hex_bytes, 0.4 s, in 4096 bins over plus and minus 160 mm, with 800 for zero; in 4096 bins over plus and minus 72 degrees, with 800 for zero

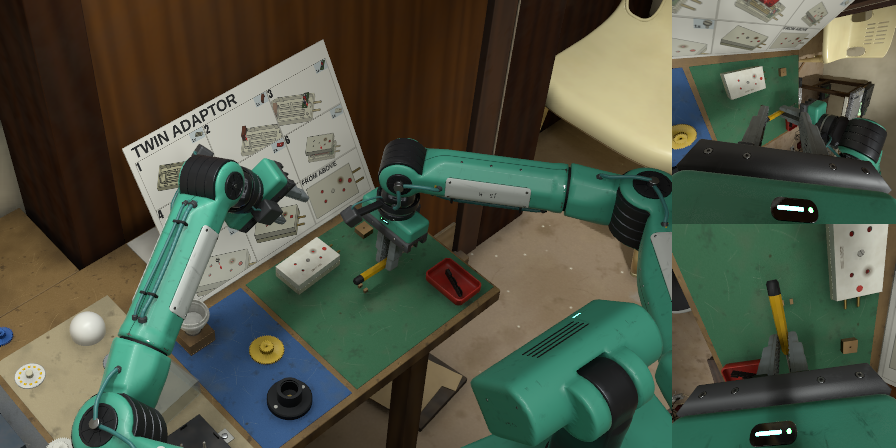R 114 1435 1222, -7 100 -5, -68 -1 74, 13. L -49 1286 1201, 50 73 46, 68 -66 30, 42. Camera 1493, 1 74 67, 100 -2 0

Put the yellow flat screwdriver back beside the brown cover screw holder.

7C279397280778E801FFF8007FF7FF8008008009EE
